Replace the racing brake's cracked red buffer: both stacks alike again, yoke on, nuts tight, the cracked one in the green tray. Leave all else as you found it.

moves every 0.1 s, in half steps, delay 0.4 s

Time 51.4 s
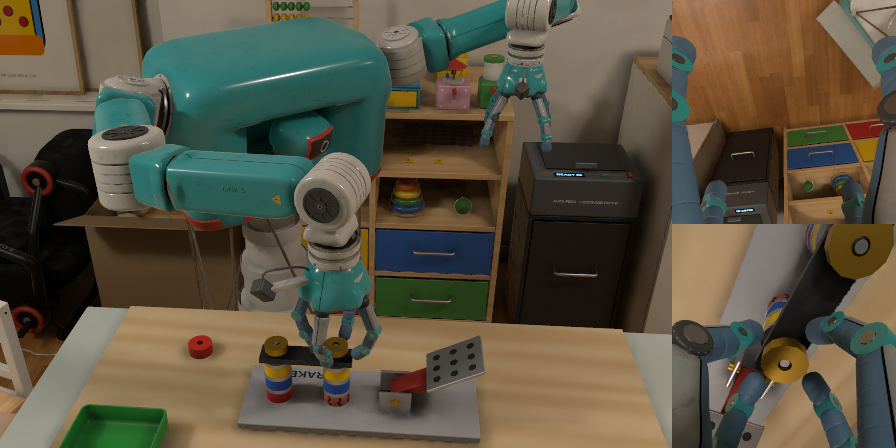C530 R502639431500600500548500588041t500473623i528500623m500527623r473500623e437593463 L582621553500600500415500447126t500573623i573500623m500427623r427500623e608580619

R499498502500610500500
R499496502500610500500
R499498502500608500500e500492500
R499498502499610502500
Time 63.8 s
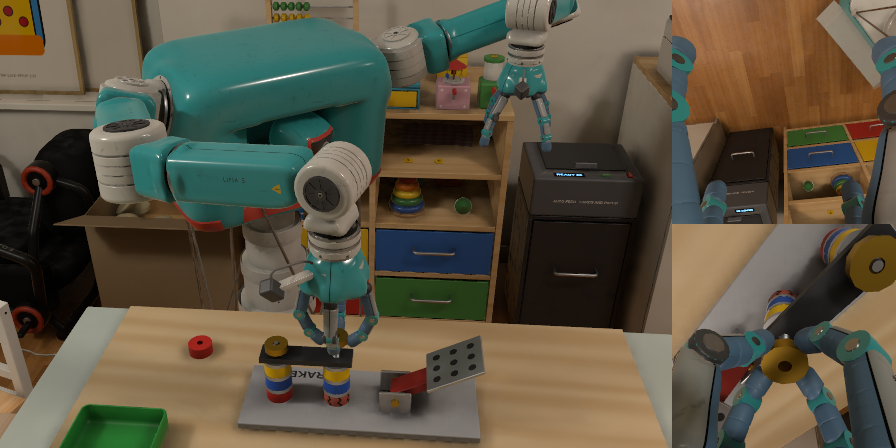C530 R502635431500600500518500598024t500482623i518500623m500520623r481500623e438591464 L582621553500600500415500447126t500573623i573500623m500427623r427500623e608580619

R508544587500538500500i483502491m498485493r514502493e485512493
R507562570500538500500t500514493i480502490m498483492r516502492e496522495
R506578548500538500500t500513494i482502491m498484493r515502493
R502578527500538500500i483502491m498485493r514502493
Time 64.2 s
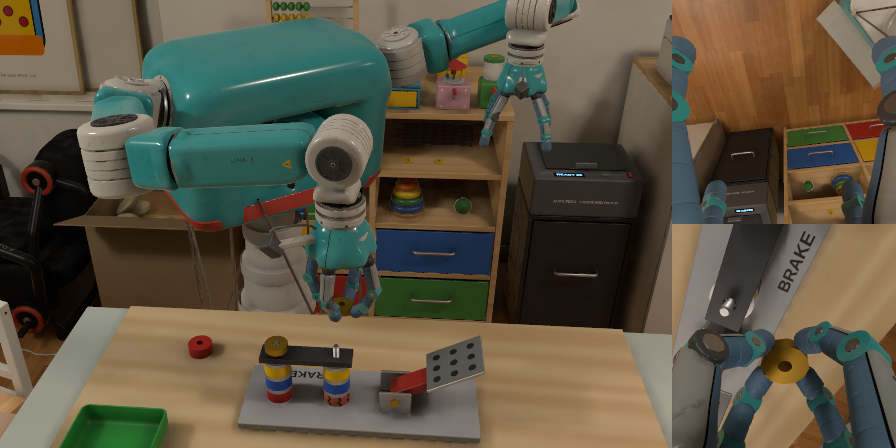C530 R504634445500600500545500589024t500483623i518500623m500520623r481500623e435589463 L582621553500600500415500447126t500573623i573500623m500427623r427500623e608580619

R500566512500540500500i483502491m497485493r514502493
R500550504500538500500i483502491m497485493r515502493
R499538502501538498500i483502492m497485493r515502494
R499526502501530498500t500507497i490501496m499491497r508501497
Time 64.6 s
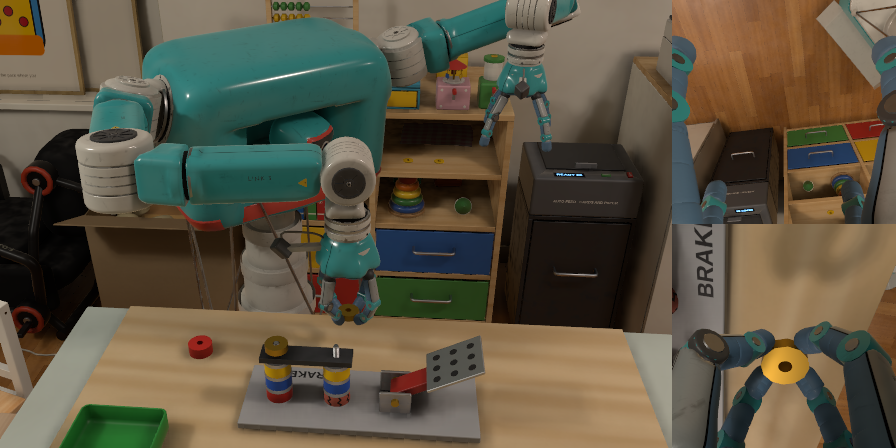C530 R506649458500600500569500573024t500483623i518500623m500520623r481500623e433594462 L582621553500600500415500447126t500573623i573500623m500427623r427500623e608580619

R499510502500514500500t500501500i499500500m500499500r501500500
R500500500t500499500i501500500m500501500r499500500
Rt500498500i502500500m500502500r498500500
R499500502500500500500t500497499i503500499m500503499r497500499
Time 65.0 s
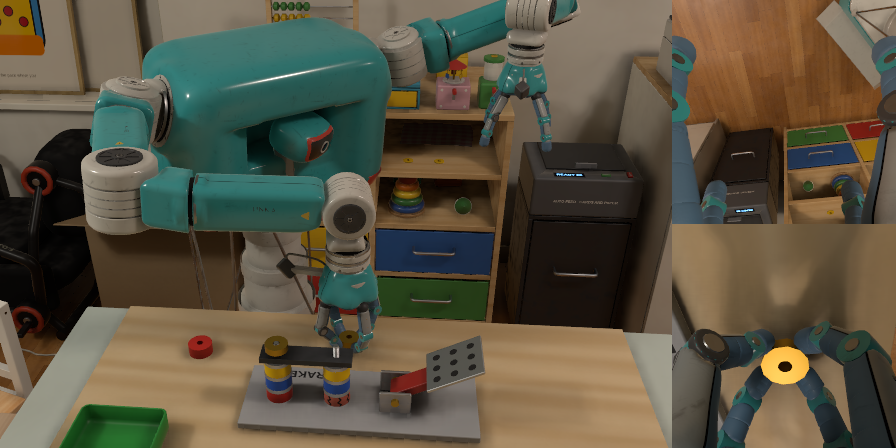C530 R506660459500600500587500550024t500482623i518500623m500520623r481500623e433600461 L582621553500600500415500447126t500573623i573500623m500427623r427500623e608580619

Rt500492499i507500499m500507499r493500499
R499498502t500492500i509500500m500508500r492500500
Rm500505500r495500500
Ri504500500
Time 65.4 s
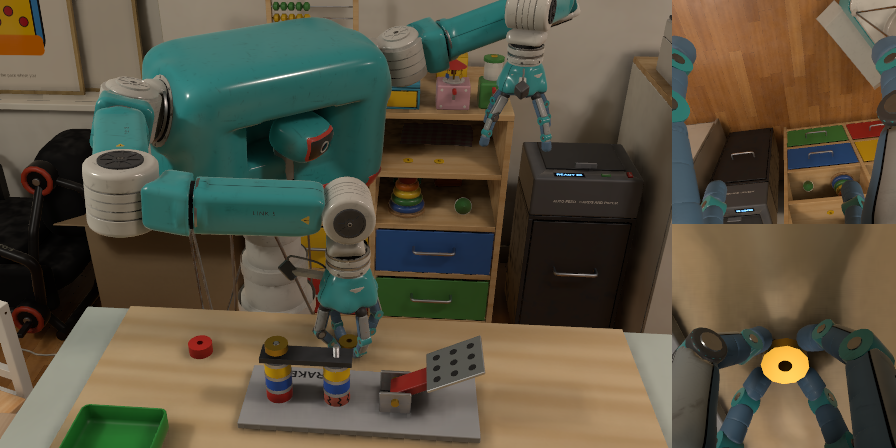C530 R506661459500600500588500547029t500480624i521500624m500522623r479500623e433601461 L582621553500600500415500447126t500573623i573500623m500427623r427500623e608580619

R499490502500508500500i503500500r499500500
R499476502500522500500t500499500
R498458499500534500500i501500500
R497438498500538500500i499500500e499462502
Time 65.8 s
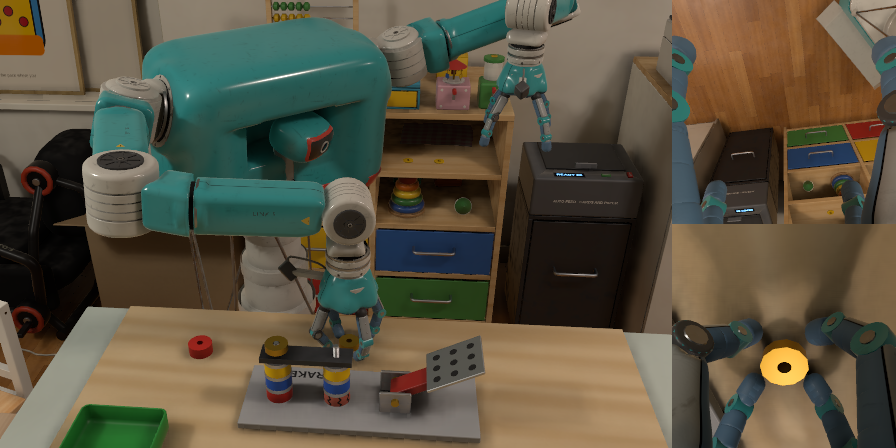C530 R506661459500600500588500547043t500472623i527500623m500529623r472500623e433601461 L582621553500600500415500447126t500573623i573500623m500427623r427500623e608580619

R490422489500538500500i499500500
R478416478500538500500
R466422463500538500500
R456436450500536500500
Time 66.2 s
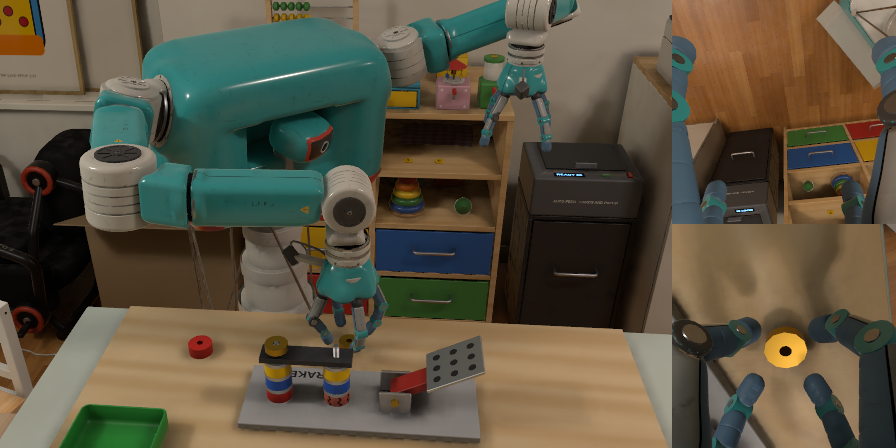C530 R506655459500600500596500530044t500471623i530500623m500529623r471500623e433599461 L582621553500600500415500447126t500573623i573500623m500427623r427500623e608580619

R447448440500536500500
R442462434500538500500
R442476437500538500500
R448488443499536502500e469490500
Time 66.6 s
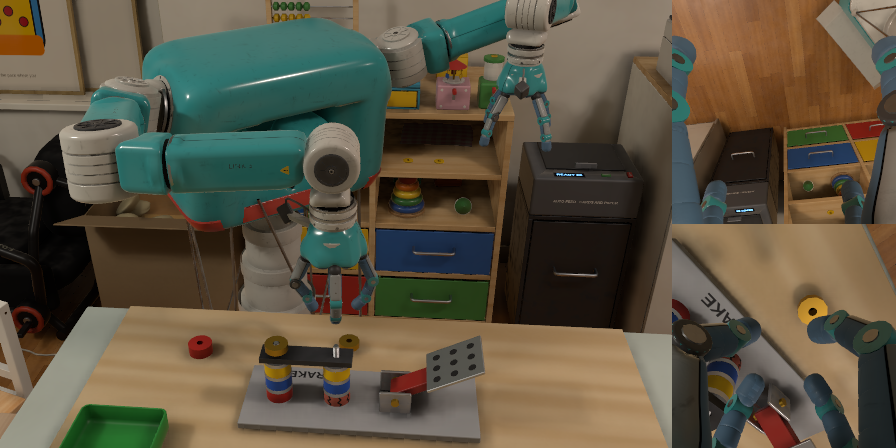C530 R500638452500600500600500501044t500471623i529500623m500529623r471500623e429590462 L582621553500600500415500447126t500573623i573500623m500427623r427500623e608580619

R460500455499536502500
R476514474498538499500
R488520488498552499500
R495508497499580502500
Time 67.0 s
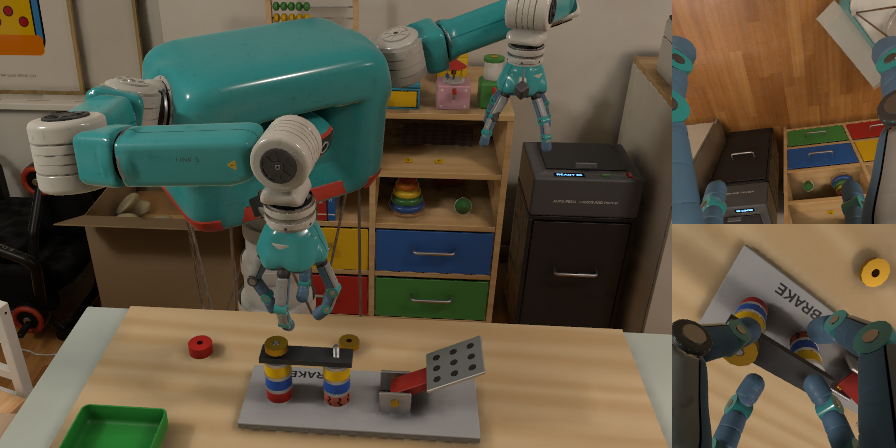C530 R488632438500600501596500472044t500471623i529500623m500529623r471500623e420587461 L582621553500600500415500447126t500573623i573500623m500427623r427500623e608580619

R499500502500600500500
R501496503500608500500e501488503
R499498502500588500500
R499496502500544500500
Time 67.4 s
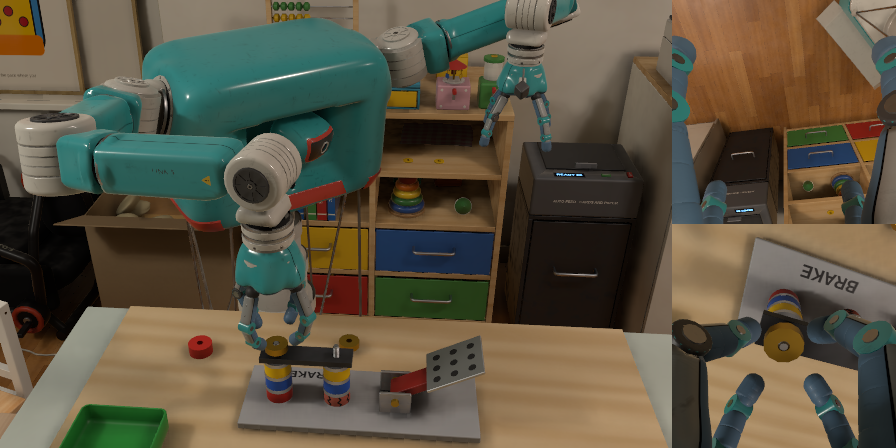C530 R483635433500600500579500439044t500471623i529500623m500529623r471500623e416587461 L582621553500600500415500447126t500573623i573500623m500427623r427500623e608580619

R499498502500512500500
hold
hold
hold
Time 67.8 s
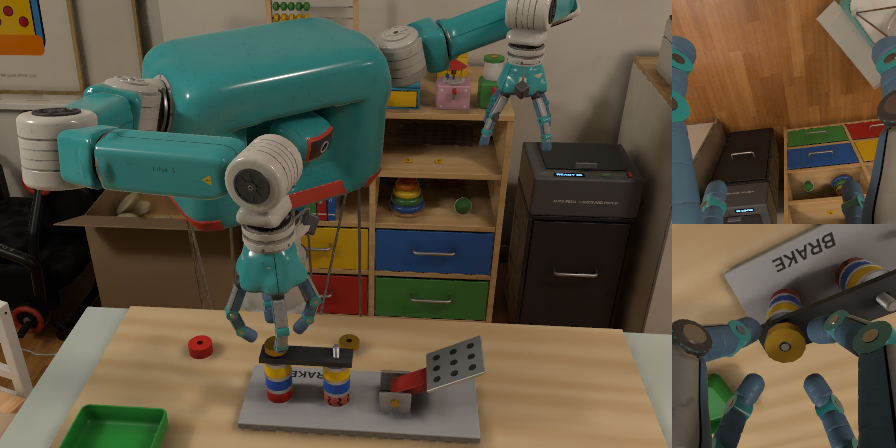C530 R483635433500600500523500403044t500471623i529500623m500529623r471500623e416586461 L582621553500600500415500447126t500573623i573500623m500427623r427500623e608580619

hold
R501496503
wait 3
R500506500500516500500t500501500i499500500m500499500
R498518499500532500500t500506498i492500498m500493498r507500498
R498524499500538500500t500504500i497500500m500498500r502500500
R498520499500536500500t500504501i496500501m500497501r503500501
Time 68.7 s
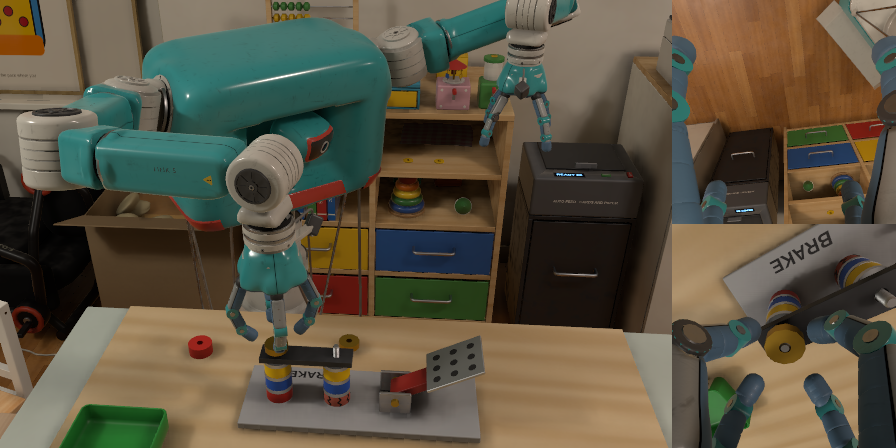C530 R483635433500600500521500402044t500471623i529500623m500529623r471500623e417586461 L582621553500600500415500447126t500573623i573500623m500427623r427500623e608580619

R499510502500522500500t500503501i497500501m500498501r502500501
R499502502t500505500i496500500m500496500r503500500
Rt500506500i494500500m500495500r505500500
Rt500505500i495500500m500496500
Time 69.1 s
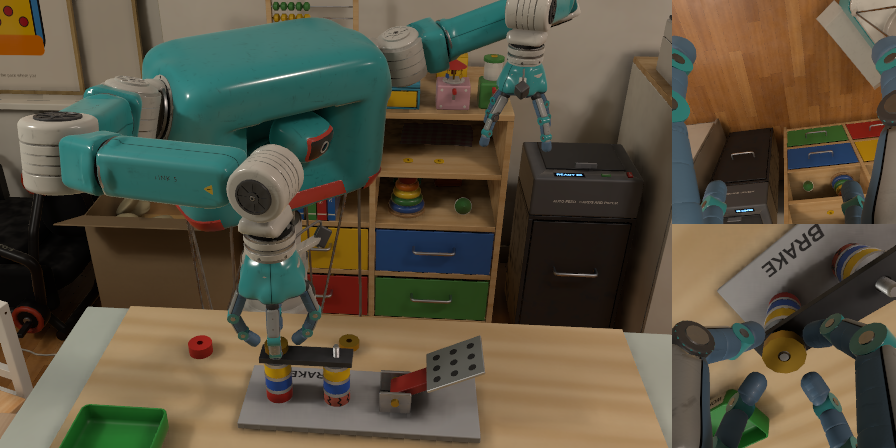C530 R483638432500600500502500400037t500475622i524500622m500525622r475500622e416587461 L582621553500600500415500447126t500573623i573500623m500427623r427500623e608580619

Rt500501500i495500500m500496500r504500500
R499496502498476499500t500500499i500500499m500501500r505500500
R497498501498436499500t500507497i491500496m500493497r507500497
R497498501500408500500t500515493i482500491m500483492r517500492e500500500
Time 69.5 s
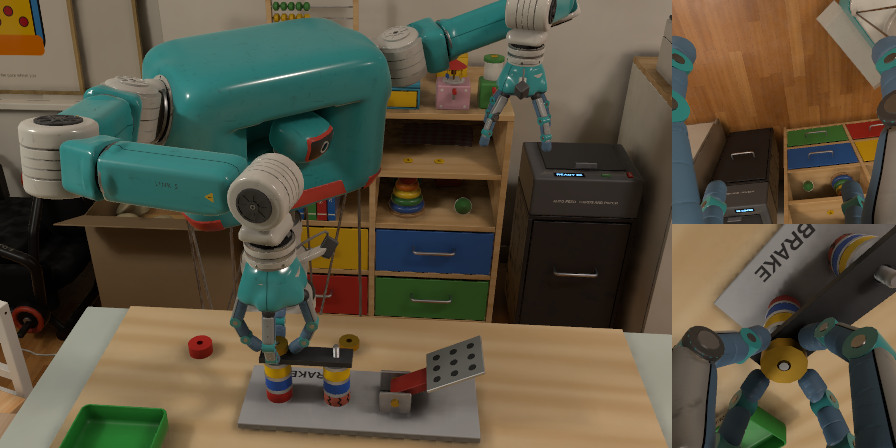C530 R483640433500600501492501400029t500480623i521500623m500523623r477500623e416588461 L582621553500600500415500447126t500573623i573500623m500427623r427500623e608580619

R500496500500400500500t500516492i479500489m500481490r518500490
R500494500500398500500t500514493m500482491
R500494500500398500500t500515493m500482491r518500491
R500496500500398500500t500516491i477500487m500480489r520500489
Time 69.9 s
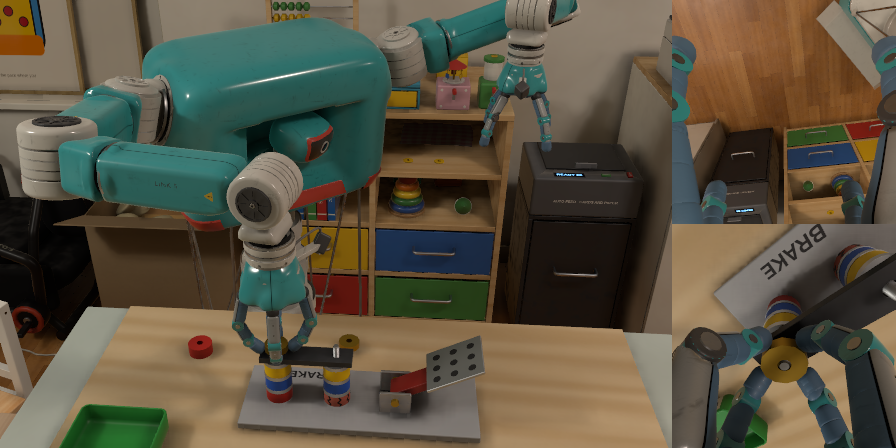C530 R483640433500600500515500401026t500481623i519500623m500521623r480500623e416589461 L582621553500600500415500447126t500573623i573500623m500427623r427500623e608580619

R500494500500398500500t500518490i475500485m500477487r522500487e503502499
R502494501500398500500t500519489i474500484m500476486r523500486
R502494501498398499500
R502494501499398497500
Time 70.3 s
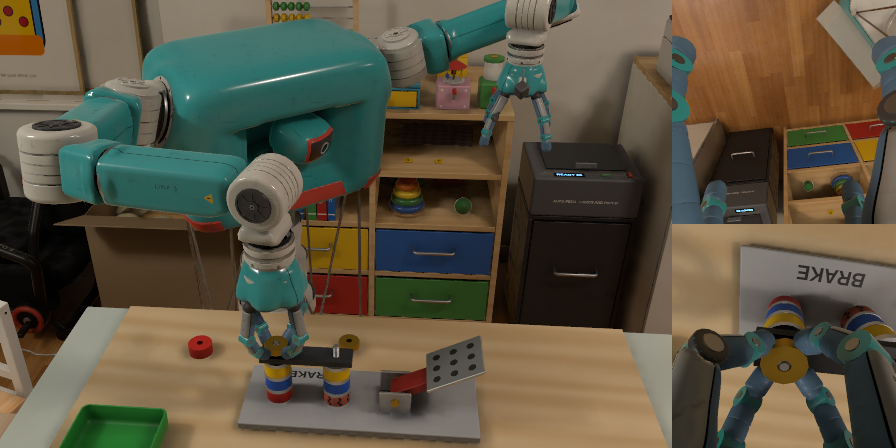C530 R483640433500600500580500439022t500483623i518500623m500519622r482500622e416590461 L582621553500600500415500447126t500573623i573500623m500427623r427500623e608580619

R502494501500398500500e499500502
R501494503500398500500
R501494503500398500500
R501494503500396500500
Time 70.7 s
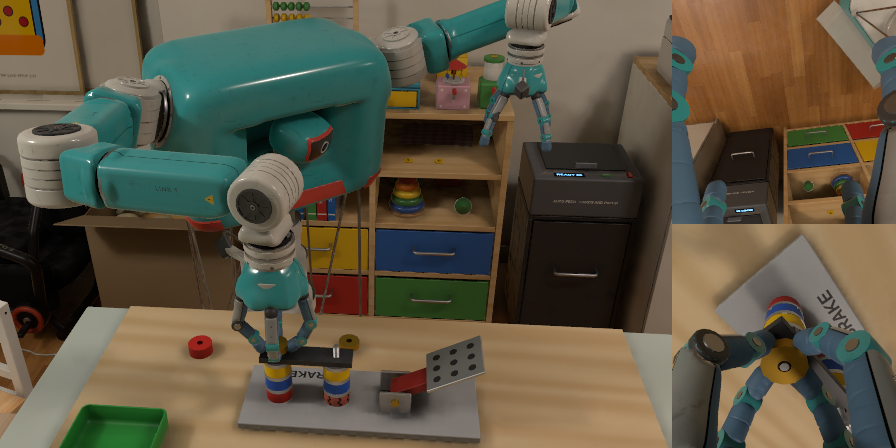C530 R483640432500600500599500512022t500483623i517500622m500518622r482500622e416591460 L582621553500600500415500447126t500573623i573500623m500427623r427500623e608580619

R501494503500396500500t500513494i481499491m501483492r516499492e500502500
R501494503501398498500m501484492
R501494503501398498500m501483492r516499492
R501496503500398500500i481499490m501483492r516499492
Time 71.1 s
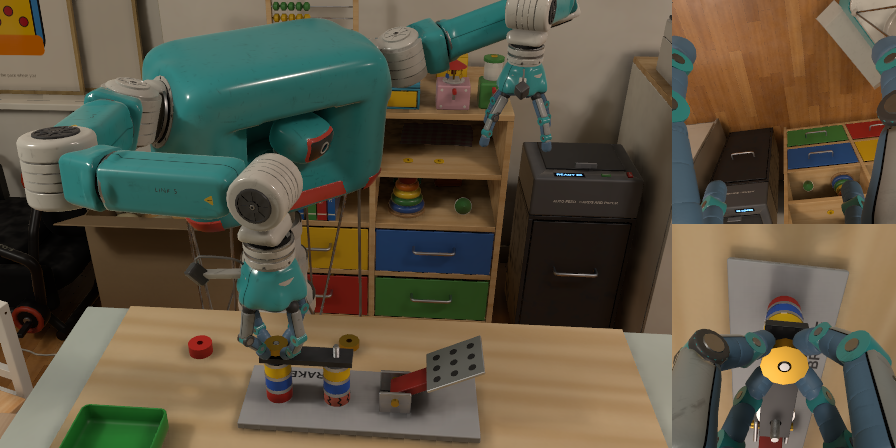C530 R483640432500600500563500578022t500483623i517500622m500518622r482500622e416592460 L582621553500600500415500447126t500573623i573500623m500427623r427500623e608580619

R501496503500398500500t500515493i480499489m501482491r517499491e500498500
R500496504500398500500t500507497i489500495m500490496r509500496
R500496504500398500500t500499500i499500500m500499500r500500501
R498496503500422500500t500498500i501500500m500501500r498500500
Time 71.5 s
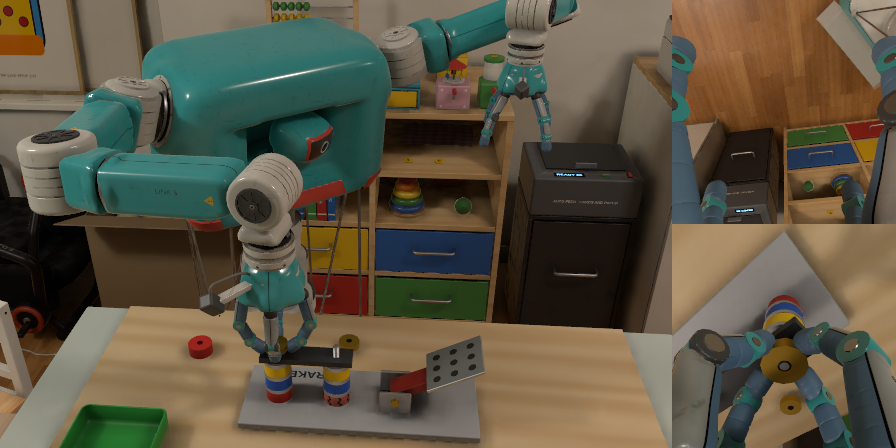C530 R483640432500600500490500599023t500483623i518500623m500519622r482500622e416593460 L582621553500600500415500447126t500573623i573500623m500427623r427500623e608580619

R499496502500462500500t500498500i502500500m500503500r497500500
Rt500497499i503500499m500504499r496500499
Rt500493499i508500499m500507500r493500500
Rt500493500r495500501
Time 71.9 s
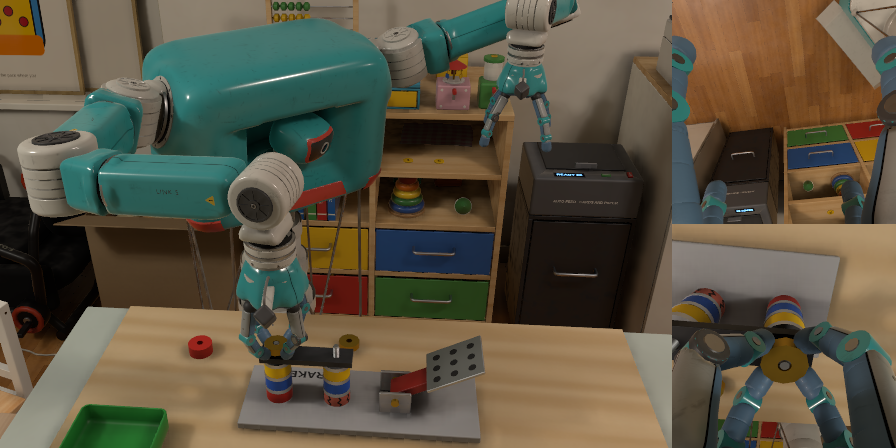C530 R483640432500600500423500564024t500482623i518500623m500519623r481500623e416593460 L582621553500600500415500447126t500573623i573500623m500427623r427500623e608580619

Ri505500500r496500501
R499498502500504500500
R499498502500538500500
R499498502500582500500e500492500
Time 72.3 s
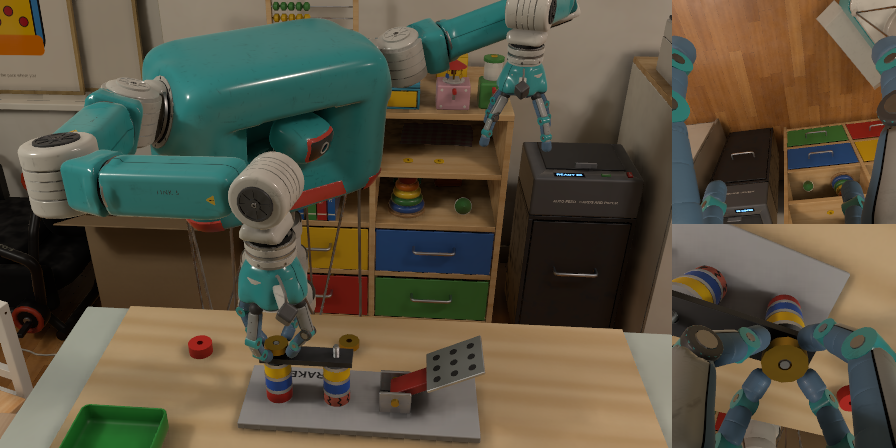C530 R484640432500600500413500550032t500478623i522500623m500523622r477500622e416594460 L582621553500600500415500447126t500573623i573500623m500427623r427500623e608580619

R499496502500604500500
R499496502500608500500
R499496502500608500500
R499496502500610500500
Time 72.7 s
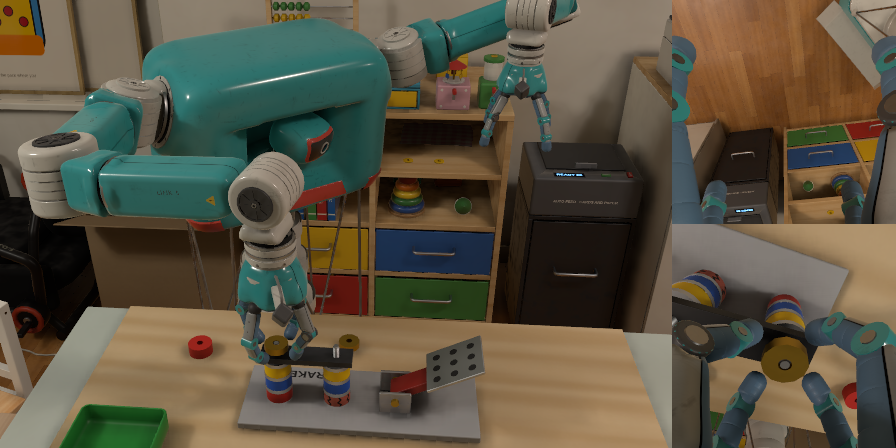C530 R484640432500600500420500560041t500473623i527500623m500527623r473500623e416594460 L582621553500600500415500447126t500573623i573500623m500427623r427500623e608580619

R499496502498610499500e498492499
R499498502500610500500
R499496502500608500500
R499500502499608502500e501494503
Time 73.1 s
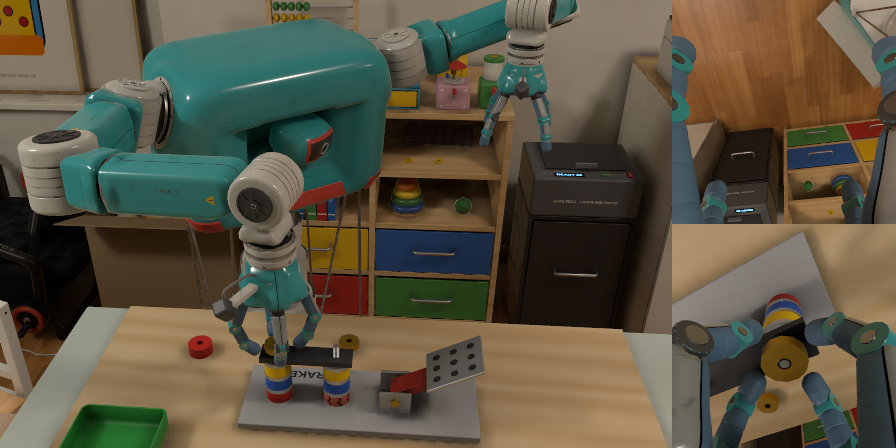C530 R483640432500600500488500599041t500473623i527500623m500527623r473500623e416593460 L582621553500600500415500447126t500573623i573500623m500427623r427500623e608580619

R500498500499608502500
R499496502500610500500
R499498502500610500500
R497496501500610500500e499492502
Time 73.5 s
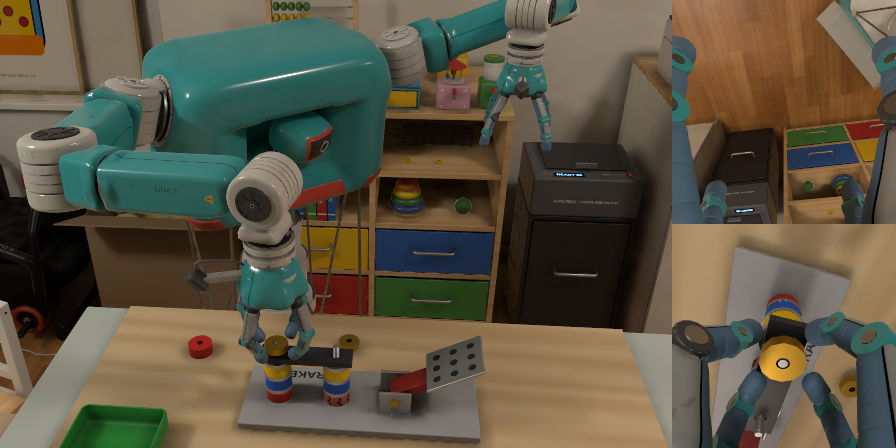C530 R483640433500600500565500576041t500473623i527500623m500527623r473500623e416592460 L582621553500600500415500447126t500573623i573500623m500427623r427500623e608580619

R499496502498610499500
R499496502498608499500
R499496502500610500500e502492501
R499498502500610500500
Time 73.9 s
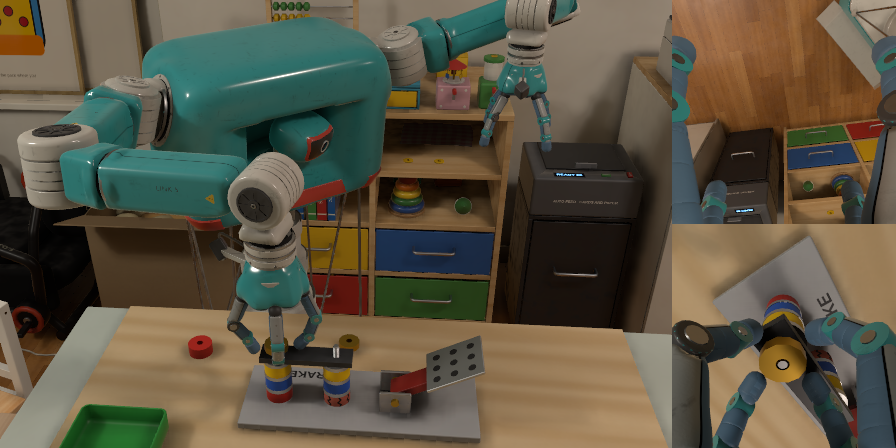C530 R484640432500600500600500503041t500473623i527500623m500527623r473500623e416591460 L582621553500600500415500447126t500573623i573500623m500427623r427500623e608580619

R499496502500608500500
R497498501500608500500e502492501
R498498499500610500500
R499496502500610500500
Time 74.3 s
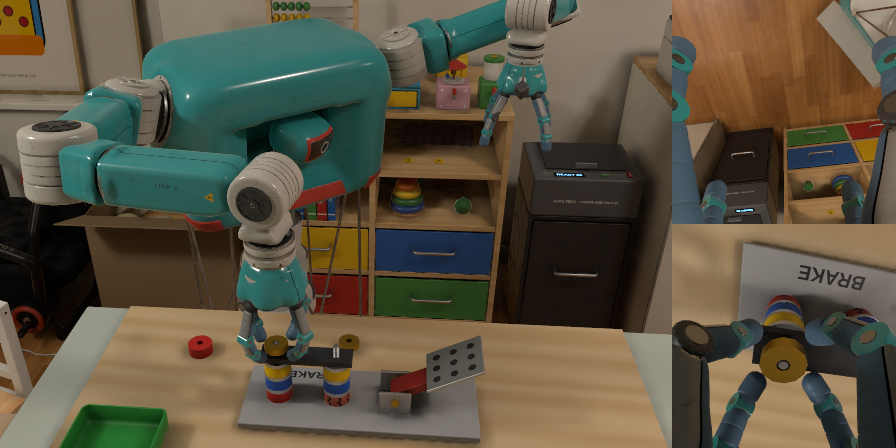C530 R483640432500600500569500428041t500473623i527500623m500527623r473500623e416589461 L582621553500600500415500447126t500573623i573500623m500427623r427500623e608580619

R499496502500610500500
R499496502498610499500t500503500i498500501m500499501r503500500e499490502
R501496503498608499500t500505500i496500501m500496501r505500500
R499496502500608500500t500505500i495500500m500496500r505500500
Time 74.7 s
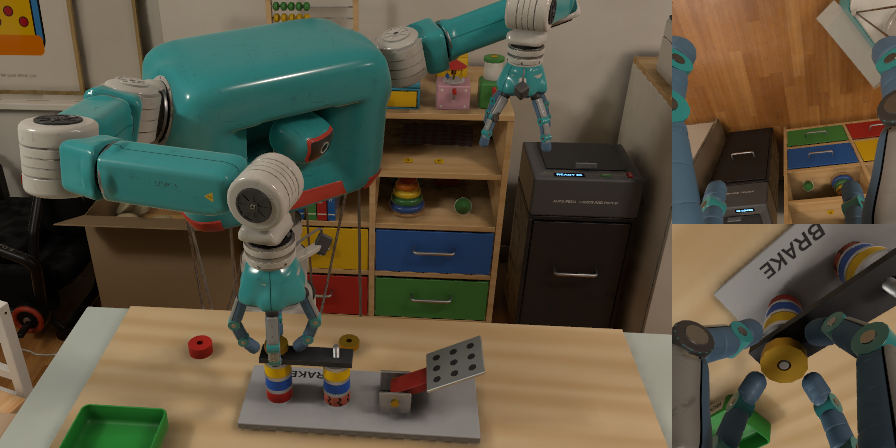C530 R483640432500600500494500400041t500473623i527500623m500527623r473500623e416588461 L582621553500600500415500447126t500573623i573500623m500427623r427500623e608580619

R499498502500610500500t500505500i494500500m500494500r505500500e503488502
R499498502500606500500t500505500i494500500m500494500r505500500
R499496502500572500500t500505500i494500500m500495500r505500500
R499498502500528500500t500505500i494500500m500494500r505500500
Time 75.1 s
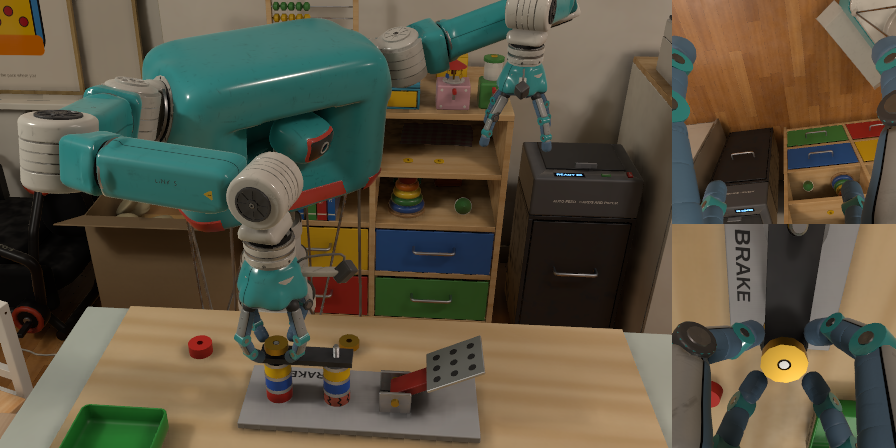C530 R483640433500600500422500438038t500475623i526500624m500526623r475500623e416586461 L582621553500600500415500447126t500573623i573500623m500427623r427500623e608580619

R499498502t500503499i495500498m500496498r504500498
Rt500508496i486500493m500487494r513500494
R499498502500496500500t500514492i478500487m500479488r520500488
R499496502500462500500t500516491i476500486m500477487r523500487
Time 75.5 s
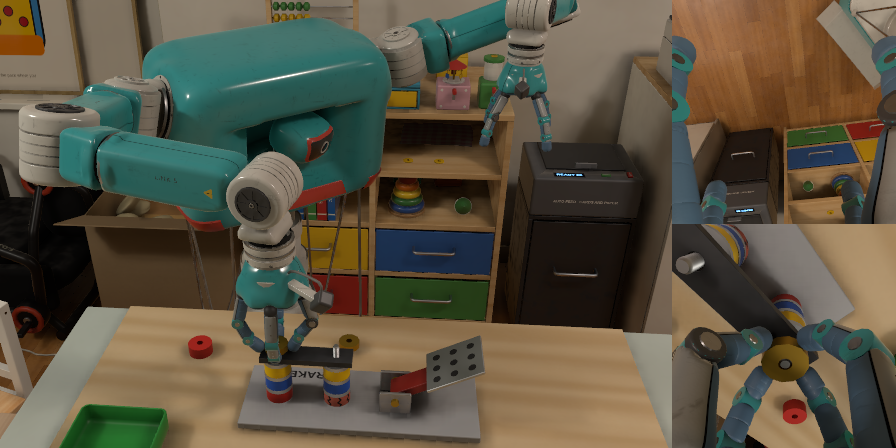C530 R483640432500600500400500504027t500481624i520500624m500521624r480500624e416584462 L582621553500600500415500447126t500573623i573500623m500427623r427500623e608580619

R499496502500420500500
R499496502500398500500
R499496502500392500500e501506498
R499496502500390500500
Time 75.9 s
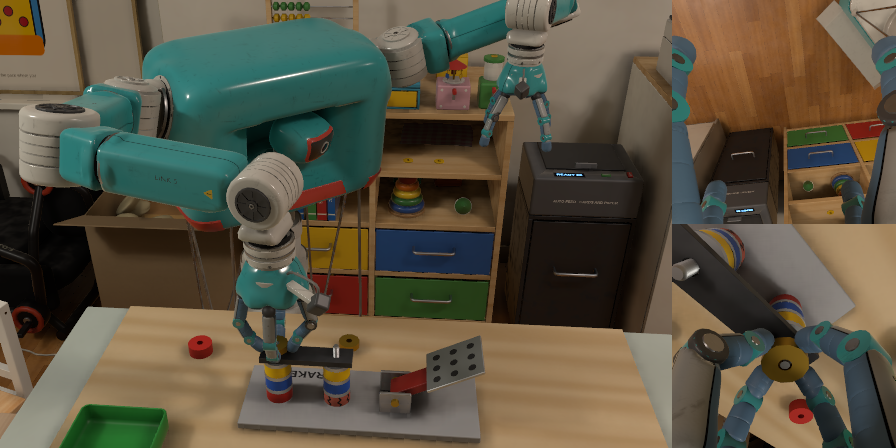C530 R483640432500600500400500505023t500482623i519500623m500519623r482500623e416584462 L582621553500600500415500447126t500573623i573500623m500427623r427500623e608580619

R499496502500390500500
R500496500500390500500e497504501
R500496500500390500500
R500494500500392500500
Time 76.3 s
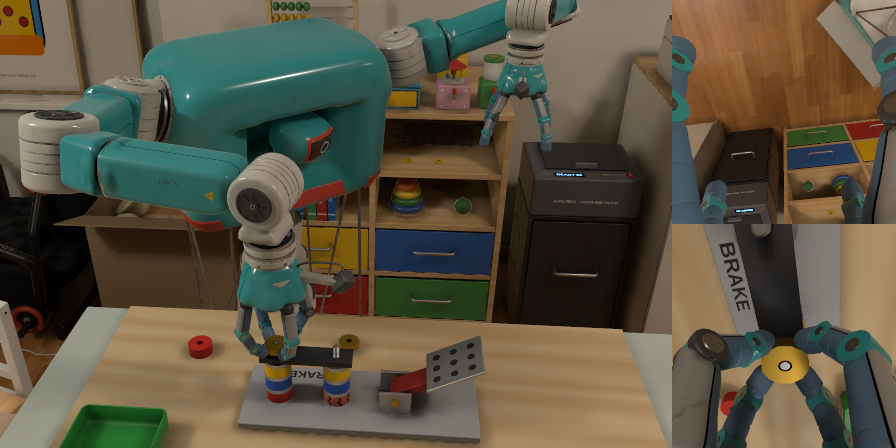C530 R483640433500600500420500440023t500483623i518500623m500519623r482500623e416586461 L582621553500600500415500447126t500573623i573500623m500427623r427500623e608580619

R500496500501390498500
R500496500501390498500e500500500
R502496501500390500500
R502494501500390500500
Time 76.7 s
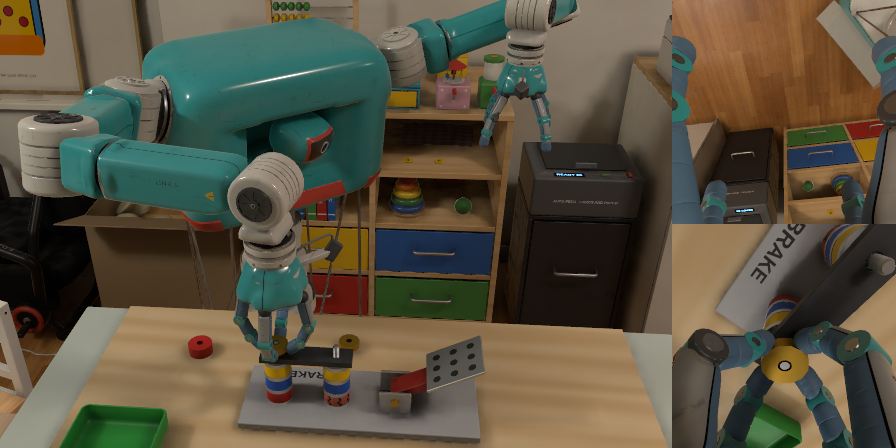C530 R483640433500600500491500400023t500483623i518500623m500519623r482500623e416588461 L582621553500600500415500447126t500573623i573500623m500427623r427500623e608580619

R501494503500390500500
R501496503500392500500
R501496503500390500500e500502500
R501494503501390498500
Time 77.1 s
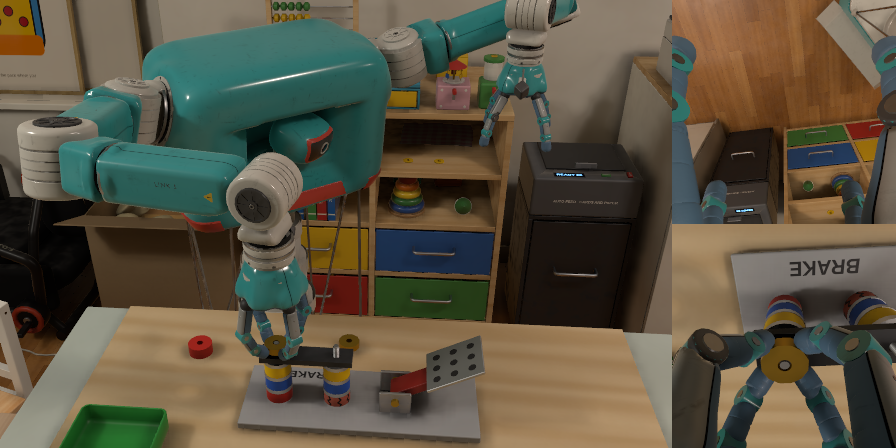C530 R483640432500600500568500426023t500483623i518500623m500518623r482500623e416589461 L582621553500600500415500447126t500573623i573500623m500427623r427500623e608580619

R501496503501390498500
R501496503500390500500
R501496503500390500500e502500501
R501496503500390500500
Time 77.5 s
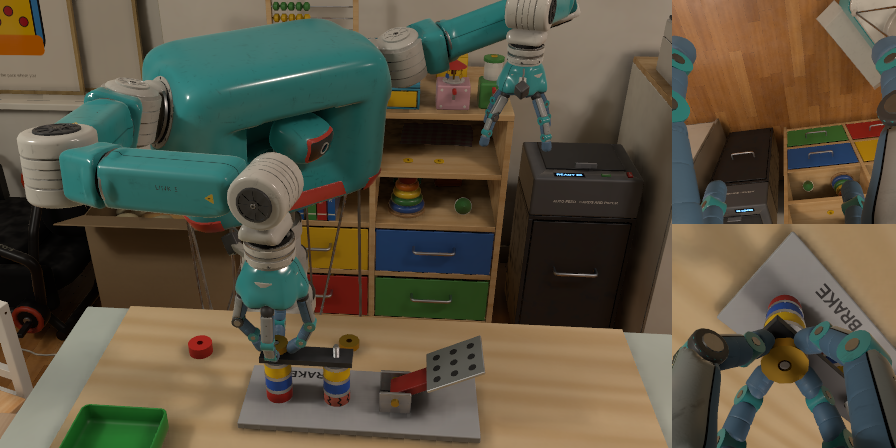C530 R483640432500600500600500501023t500483623i518500623m500518623r482500623e416590460 L582621553500600500415500447126t500573623i573500623m500427623r427500623e608580619

R501496503500390500500
R501496503500390500500
R499494502500390500500
R498494503500390500500e501498498
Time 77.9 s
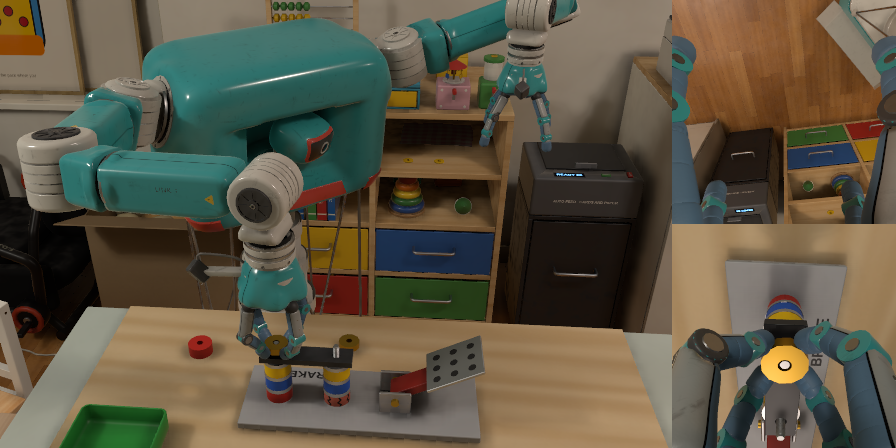C530 R483640432500600500567500574023t500483623i518500623m500518623r482500623e416591460 L582621553500600500415500447126t500573623i573500623m500427623r427500623e608580619

R499496502500390500500t500513493i481500489m500482490r518500490
R499496502500390500500t500506498i491500497m500492497r508500497
R499496502500394500500t500499500i501500500m500501500r499500500
R499496502500428500500t500498500i502500500m500502500r498500500
